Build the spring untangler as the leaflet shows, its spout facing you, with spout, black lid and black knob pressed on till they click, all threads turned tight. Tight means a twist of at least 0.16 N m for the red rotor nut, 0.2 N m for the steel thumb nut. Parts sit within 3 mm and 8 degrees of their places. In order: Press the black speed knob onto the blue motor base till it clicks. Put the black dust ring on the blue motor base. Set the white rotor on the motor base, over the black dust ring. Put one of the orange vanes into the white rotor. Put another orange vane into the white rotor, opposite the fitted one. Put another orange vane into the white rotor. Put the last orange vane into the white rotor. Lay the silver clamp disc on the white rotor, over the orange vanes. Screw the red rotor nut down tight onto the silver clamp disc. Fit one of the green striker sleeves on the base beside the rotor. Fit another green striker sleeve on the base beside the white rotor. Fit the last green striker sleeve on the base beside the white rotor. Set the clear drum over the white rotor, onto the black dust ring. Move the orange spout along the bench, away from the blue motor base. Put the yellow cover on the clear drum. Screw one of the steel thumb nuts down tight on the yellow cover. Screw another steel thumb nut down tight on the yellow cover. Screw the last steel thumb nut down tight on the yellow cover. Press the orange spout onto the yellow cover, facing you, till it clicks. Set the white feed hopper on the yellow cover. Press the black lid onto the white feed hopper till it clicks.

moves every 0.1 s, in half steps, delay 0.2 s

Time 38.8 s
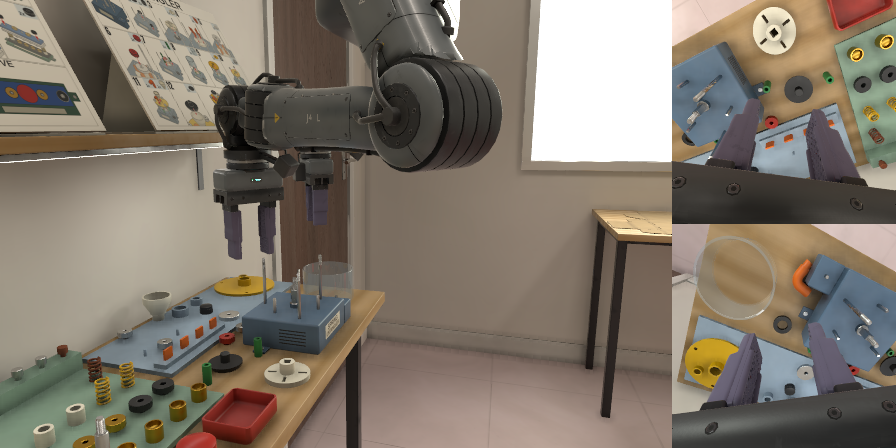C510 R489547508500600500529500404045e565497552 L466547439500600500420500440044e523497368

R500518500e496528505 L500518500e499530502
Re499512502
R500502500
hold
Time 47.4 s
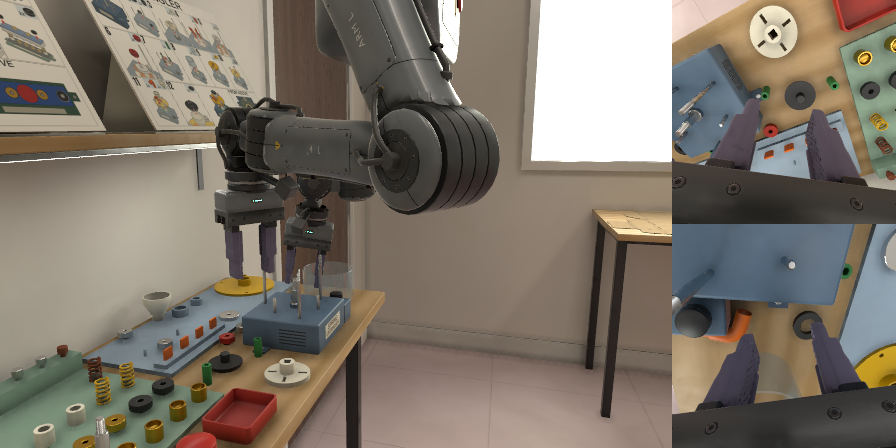C510 R479578502486599504401486497049e561511542 L466554439500600500420500440044e523505368

R482526512495486485500
R491512507499492493500
hold
hold
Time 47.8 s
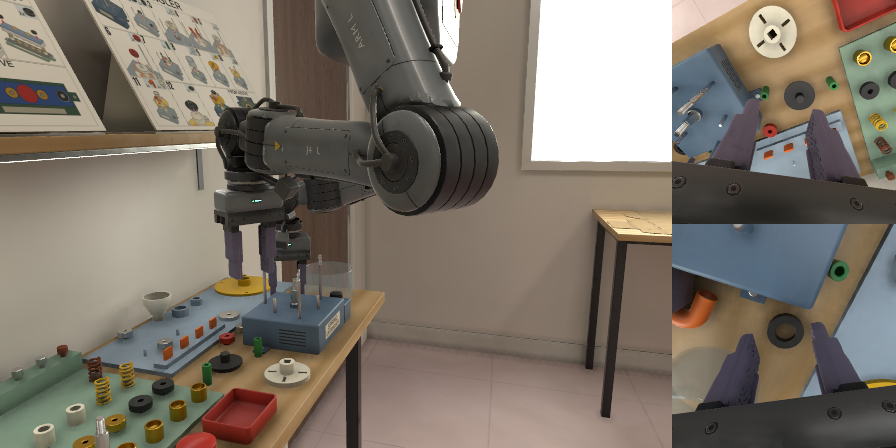C510 R472586506499600500402499480049e558514524 L466554439500600500420500440044e522505368

R502516501
R502532501
R503532499
R500522500500502500460
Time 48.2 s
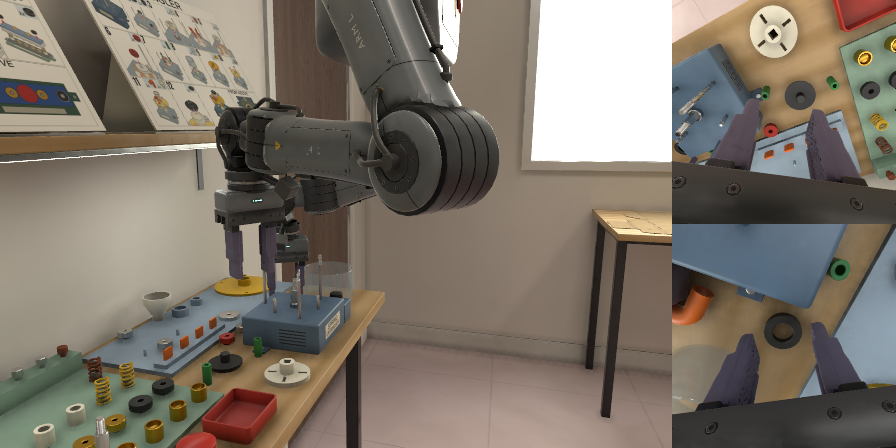C510 R472588507500600500402500479049e557515523 L466554439500600500420500440044e523505368

R499512502500500500460
R500504500500500500460
hold
hold
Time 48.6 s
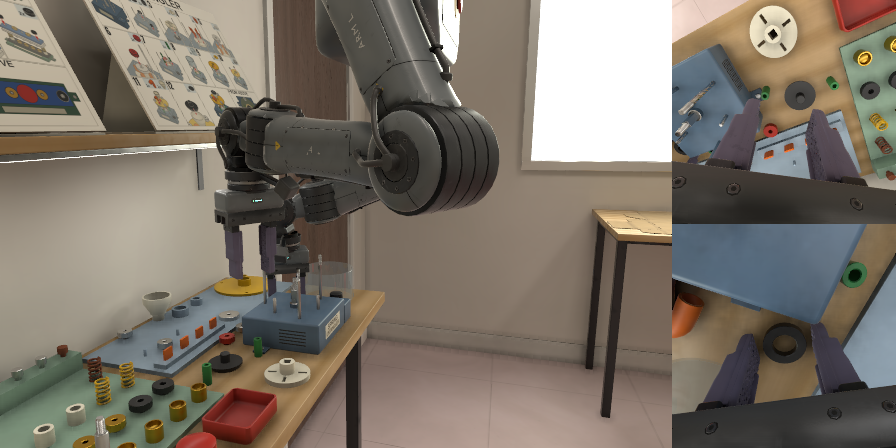C510 R472593507500600500402500479049e557515520 L466554439500600500420500440044e522505368

R500500500500500500460
hold
hold
R500496500 L501502498500498500500
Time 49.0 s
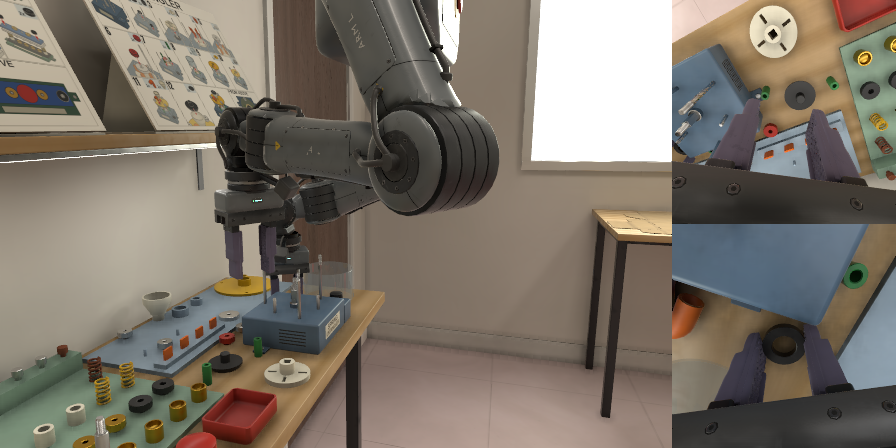C510 R472594507500600500402500479037e557515520 L466554439500600500420500440044e523505368

R500480500 L508518497500484500500
R500462500 L516536494500470500491
R502450496500496500500 L524554490500456500500
R501442487500490500500 L531564489500444500500
R507434462500474500500 L531570487500438500500
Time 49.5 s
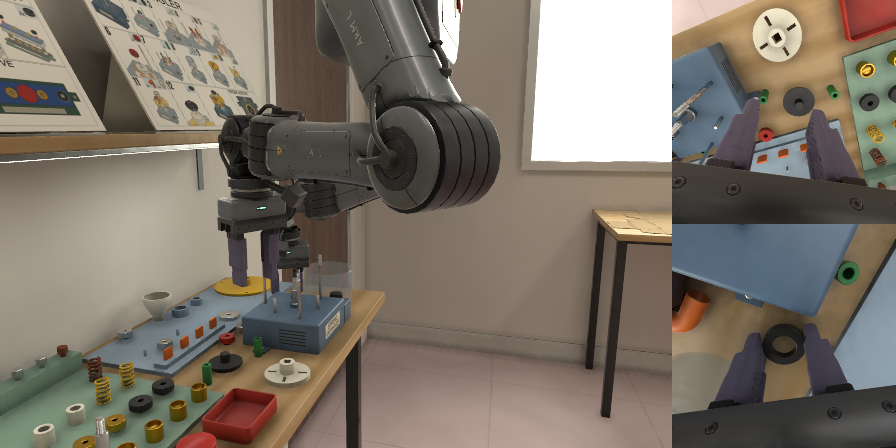C510 R472589507500600500402500479037e557515523 L468558438500600500428500431044e522504365

R513428436500458500500 L530570486501438498500
R521434418500444500500 L529564488501444498500
R523444408499436497500 L527554492500452500500
R521456407499438497500 L519540491500464500500
